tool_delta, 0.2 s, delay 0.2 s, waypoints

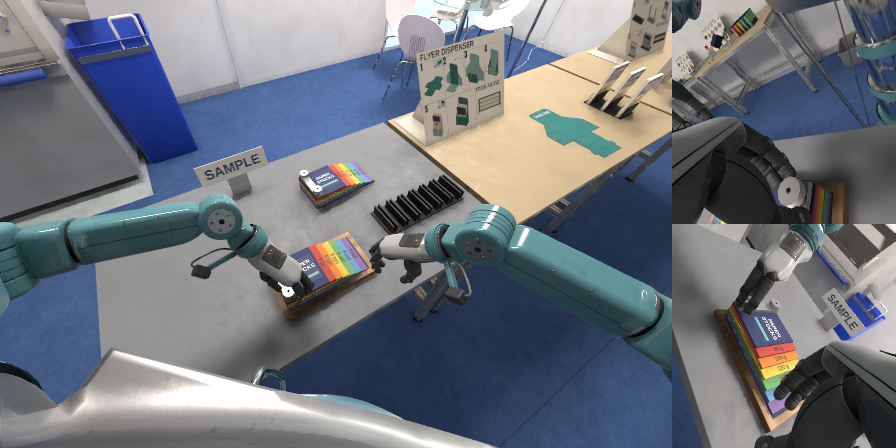R 116 518 271, 0 100 0, -86 0 52, 39, tips 15 20 124, 21 74 126, 4 74 125. L -104 557 248, -1 100 0, -95 -1 31, 29, tips 15 -25 124, 21 -69 125, 4 -69 125. Base. Camera 636, 0 79 61, 100 0 0

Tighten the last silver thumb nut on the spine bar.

R500500500500500500501t500500500m500501500 L500498499501500447499t499500500m500500500 B500500500
